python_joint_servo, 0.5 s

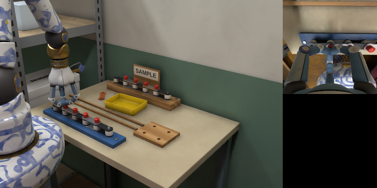R joints -45 15 -23 138 13 28 132, 339 124 57, 1 1 -100, -50 -87 -1, 0, tips 0 -6 130, 5 4 130, -6 3 130. Torso joints 517. Base. Camera -257 -718 536, 71 58 -40, 63 -77 0
arm.servo_j([-0.787, 0.264, -0.400, 2.402, 0.222, 0.491, 2.298])
arm.gripper.move(0.000)
arm.move_thumb(0.000, -0.006, 0.130)
arm.move_index(0.005, 0.004, 0.130)
arm.move_middle(-0.006, 0.003, 0.130)
torso.move(0.517)
base.move(0.000, 0.000, 0.000)

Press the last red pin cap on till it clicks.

arm.servo_j([-0.836, 0.119, -0.460, 2.370, 0.094, 0.659, 2.397])
arm.move_thumb(0.000, -0.021, 0.136)
arm.move_index(0.015, 0.009, 0.135)
arm.move_middle(-0.016, 0.009, 0.135)
torso.move(0.516)
